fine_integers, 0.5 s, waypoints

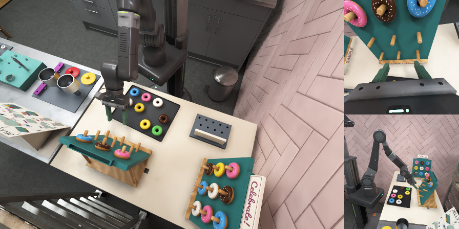R 522 174 191, 55 31 -78, 34 -93 -13, 69. Base. Camera 597 552 888, -32 -26 -91, -60 80 -1
52163,17415,19071,-27229,-4164,-9163,6900,0,0,0

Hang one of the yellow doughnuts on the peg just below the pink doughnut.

43987,21712,9091,-30685,-4300,-955,6900,4,1,-1
